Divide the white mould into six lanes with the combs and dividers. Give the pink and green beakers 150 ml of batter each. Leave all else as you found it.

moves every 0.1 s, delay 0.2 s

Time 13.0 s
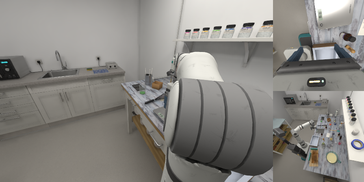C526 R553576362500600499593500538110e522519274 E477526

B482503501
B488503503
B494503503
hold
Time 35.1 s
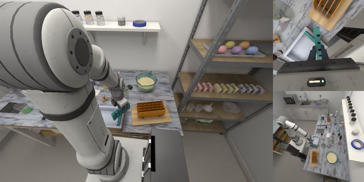C546 R469641343502600500574499433017e469512282 E416547

R447505506500481501500
R447508505500481501500
R447508506500481501500
R447509507500481501500
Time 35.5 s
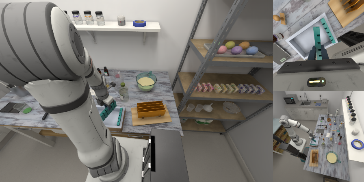C546 R447643345501600500589499455017e463513289 E416547

R447510506500481501500
R450511505500482501500
R462514504500486501500
R476516503500491501500
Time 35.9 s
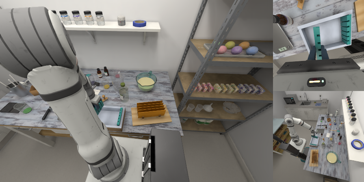C546 R425646348501600500598499481017e453516297 E416547

R489512502
R496505501500499500500
hold
hold
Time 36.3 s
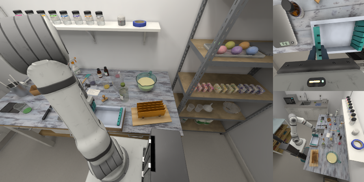C546 R416652349500600500600500492017e448518302 E416547

R501505502
R501510503
R500512502
R500510501
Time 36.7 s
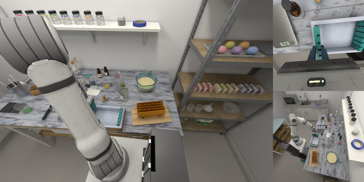C546 R416653350500600500600500492017e447519304 E416547

R500510500500500501500
R500509500
R500505500
hold
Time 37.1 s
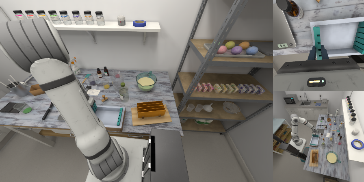C546 R416658350500600500600500492017e445521307 E416547

hold
hold
R500507500
R500513500
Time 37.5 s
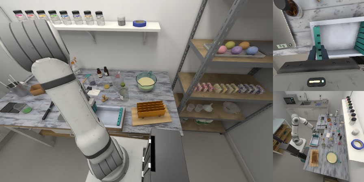C546 R416659350500600500600500492017e445521307 E416547

R499517501
R499516501
R499514500
R499511499
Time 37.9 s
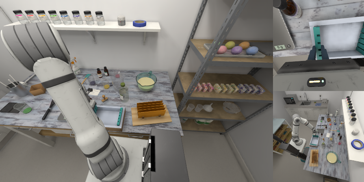C546 R416664350500600500600500492017e441524312 E416547

R499509500
R499507500
R499504501
hold
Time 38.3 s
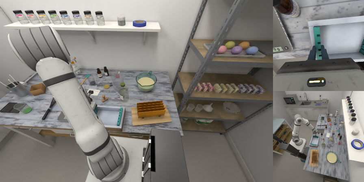C546 R416669350500600500600500492017e439527315 E416547

hold
R499502501499500500514
hold
hold
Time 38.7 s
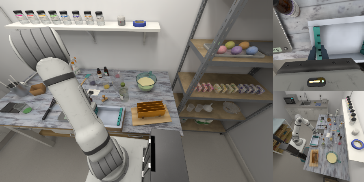C546 R416669350500600500600500492017e439527316 E416547

hold
hold
hold
R500494499
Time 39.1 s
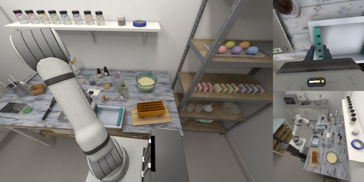C546 R416670350500600500600500492031e439527316 E416547

R500483499
R510475499500503500483
R526474500500510500500
R540477501500515500500
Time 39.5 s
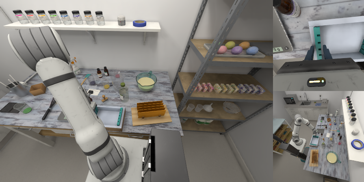C546 R416665350500600500600500491031e442524311 E416547

R546479501500517500500
R548481501500518500500
R549482501500519500500
R550484500500519499500
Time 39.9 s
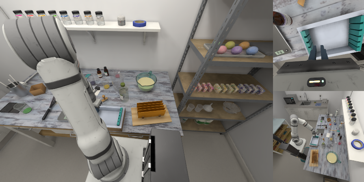C546 R432656350499600500595500470014e455517303 E416547

R549485501500518499500
R550489501500518499500
R551495501500518499500
R552499501500519499500
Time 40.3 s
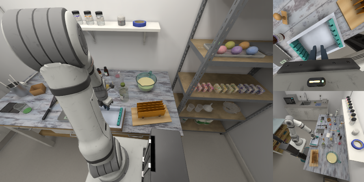C546 R453649350499600500584501446014e465514296 E416547

R552500501500519499500
R553500501500518499500
R553501501500518499500
R553501501499518499500
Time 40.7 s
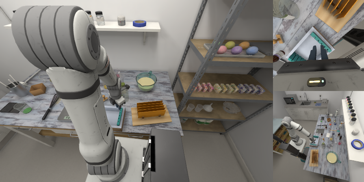C546 R474648350499600500566501425014e472514295 E416547

R553500501499518499500
R553500501500519499500
R553500501500519499500
R552500502500518499500
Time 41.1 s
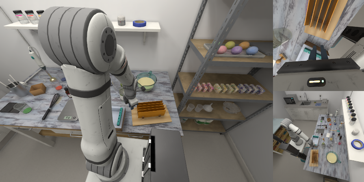C546 R496648350499600499544500410014e479515297 E416547

R552501502500518499500
R545504501500516499500
R533509501500512499500
R519510501500507499500
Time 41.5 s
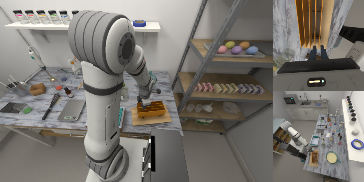C546 R518649350499600500519500402014e488517301 E416547

R508505501
R502501500
hold
hold
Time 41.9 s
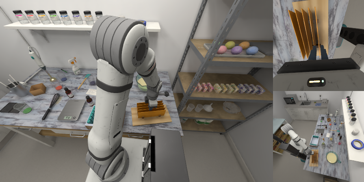C546 R525651350500600500510500401014e492519303 E416547

R500509500
R501519499
R501525499
R501525500500499500500
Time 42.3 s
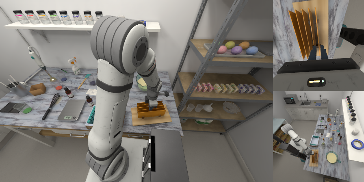C546 R525654351500600500510500401014e494520306 E416547

R500523500
R500520501
R500512501
hold
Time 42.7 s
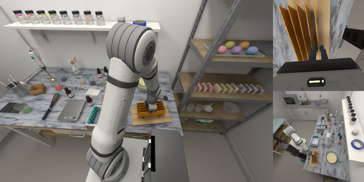C546 R525664350500600500511500401014e498525313 E416547

hold
R500499500500500500486
hold
hold
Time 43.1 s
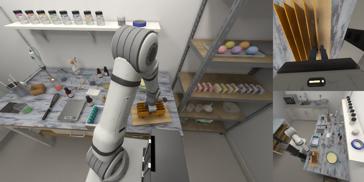C546 R525666350500600500511500401014e499525314 E416547

hold
hold
hold
R500489500
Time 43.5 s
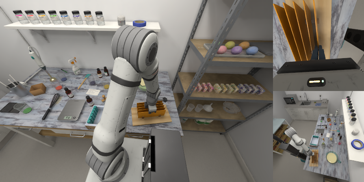C546 R525666351500600500511500401002e499525314 E416547

R500476500
R500461499
R497454499
R487455501500501500500
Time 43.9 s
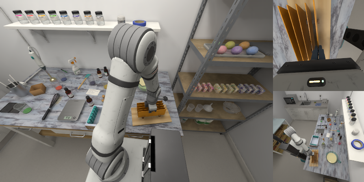C546 R525660350500600500511500401002e494521307 E416547

R475462502500502500500
R462473504500503501500
R453482504500503501500
R448486505500503501500
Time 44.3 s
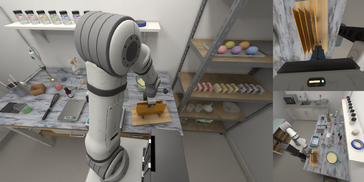C546 R518642351501600500509500400002e483515295 E416547

R447488505500503500500
R447492504500503501500
R447496504500503501500
R447499505500503501500
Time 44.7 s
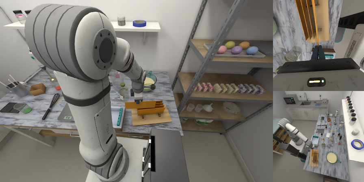C546 R497636353501600500505500400002e475513289 E416547

R446500506500504501500
R446502505500504501500
R446504505500503501500
R447507505500503501500
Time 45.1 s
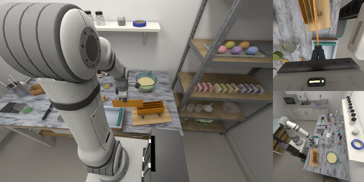C546 R475635355500600500500500400002e470512288 E416547

R447510506500503501500
R447511506500504501500
R450512505
R462515503500502500500
